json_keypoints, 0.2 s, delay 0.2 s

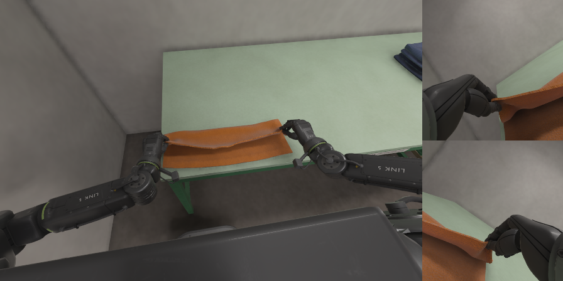R 442 -328 876, 62 17 -77, 78 -1 63, 0, tips 14 39 104, 19 44 106, 4 41 105, -11 38 102, -23 40 92. L 456 99 875, 61 -19 -77, -78 1 -63, 0, tips 15 -33 105, 18 -42 106, 4 -42 106, -11 -38 102, -23 -40 92. Base. Head -9 57. Camera 121 -11 1369, 53 -8 -84, -15 -99 0
{"right": {"points": [367.9, -348.8, 968.3, 434.3, -327.7, 870.1, 449.9, -327.8, 882.6], "thumb": [13.9, 38.8, 103.8], "index": [19.2, 44.0, 106.1], "middle": [3.9, 41.0, 105.1], "ring": [-10.8, 38.3, 102.3], "little": [-23.5, 39.7, 91.8]}, "left": {"points": [382.5, 121.7, 967.3, 448.4, 99.2, 869.0, 464.0, 99.1, 881.5], "thumb": [14.9, -33.0, 105.3], "index": [18.1, -42.3, 105.5], "middle": [3.8, -42.3, 106.0], "ring": [-10.5, -37.9, 102.2], "little": [-23.4, -40.1, 91.9]}, "base": [0.0, 0.0, 0.000], "head": [-0.150, 0.998]}

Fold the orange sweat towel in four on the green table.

{"right": {"points": [334.5, -345.5, 937.6, 404.5, -327.1, 841.4, 419.6, -327.2, 854.5], "thumb": [18.2, 73.2, 79.6], "index": [14.7, 19.4, 92.6], "middle": [4.2, 30.2, 99.0], "ring": [-10.8, 38.2, 102.3], "little": [-23.4, 40.4, 91.8]}, "left": {"points": [351.2, 119.0, 936.8, 420.6, 99.0, 840.4, 435.8, 98.9, 853.5], "thumb": [19.1, -74.0, 79.0], "index": [14.7, -19.2, 92.8], "middle": [4.3, -29.0, 98.4], "ring": [-10.5, -37.8, 102.2], "little": [-23.4, -40.8, 91.9]}, "head": [-0.148, 0.996]}
